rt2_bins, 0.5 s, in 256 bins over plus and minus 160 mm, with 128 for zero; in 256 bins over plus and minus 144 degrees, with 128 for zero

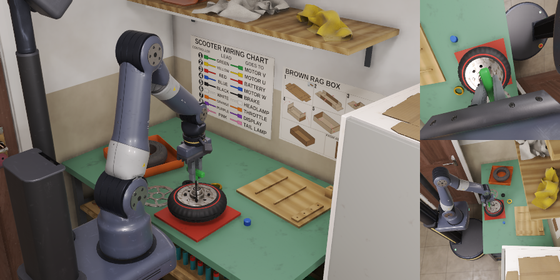R 392 80 182, 0 0 -100, -100 -4 0, 15. Base. Camera -595 -1011 1060, 62 64 -45, 72 -70 -1

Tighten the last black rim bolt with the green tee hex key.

0 130 126 128 128 128 74 255 128 128 128
